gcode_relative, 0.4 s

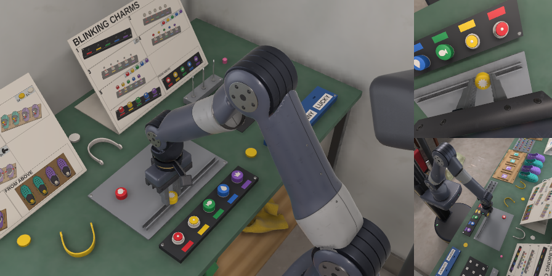R 511 -3 859, -1 0 -100, 7 100 0, 29. Base. Camera -52 570 1874, 43 -55 -71, -79 -62 0

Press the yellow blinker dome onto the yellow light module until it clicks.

G91 G1 X-67.2 Y5.4 Z-8.2 A0.0 B-0.3 C0.5 S20.3
